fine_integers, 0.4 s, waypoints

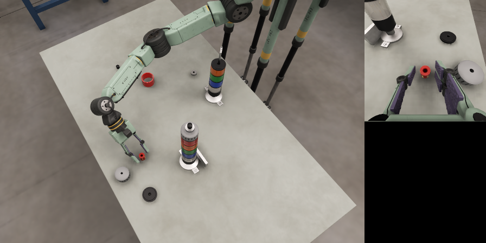R 857 258 36, -16 69 -70, 97 23 0, 46. Base. Camera 919 698 1117, -23 -39 -89, -84 54 -1
85713,25806,3593,-15222,-19187,-6362,4591,0,0,0

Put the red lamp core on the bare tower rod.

85641,25992,3093,-15160,-19228,-6293,4589,10,-26,1
